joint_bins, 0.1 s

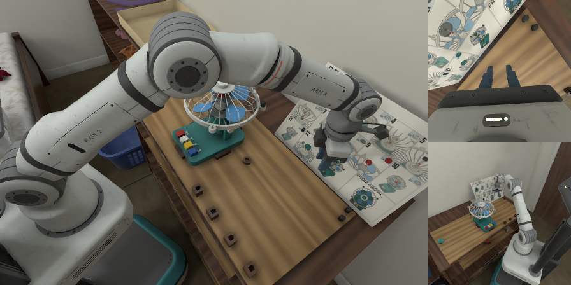R joints 45 48 67 -1 61 20, 544 -489 134, 3 -6 -100, -90 -44 0, 29. Torso joints 475. Base. Camera 54 -438 674, 53 34 -78, 57 -82 3

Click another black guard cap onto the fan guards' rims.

133 138 115 129 131 123 67 128 128 128 128
